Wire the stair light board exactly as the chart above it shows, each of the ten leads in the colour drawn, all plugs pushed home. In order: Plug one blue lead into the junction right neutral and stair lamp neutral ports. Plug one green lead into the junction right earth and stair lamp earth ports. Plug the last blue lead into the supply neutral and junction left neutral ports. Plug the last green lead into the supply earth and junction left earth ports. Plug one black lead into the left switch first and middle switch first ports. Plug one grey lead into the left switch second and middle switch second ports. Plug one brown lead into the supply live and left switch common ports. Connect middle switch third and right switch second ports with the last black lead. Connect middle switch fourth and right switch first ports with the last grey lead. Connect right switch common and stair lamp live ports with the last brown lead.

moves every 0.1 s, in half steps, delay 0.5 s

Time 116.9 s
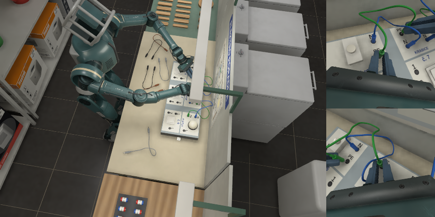C562 R572873485557570542558501419012e473817435 L561875515554571456437500422011e485814594

hold
hold
hold
L504500495
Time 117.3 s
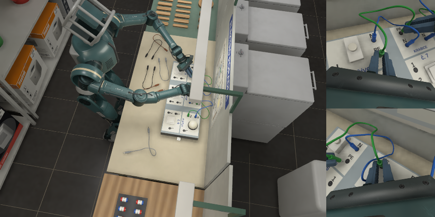C562 R572873485557571542558501419012e473817435 L560874515554571455437500423011e484814595

L507502493
R500500500498500501500 L509502492
L509504495502500499500
R500502500 L503506498
R500506500 L500510500
R500506500 L500510500
R500506500 L500510500
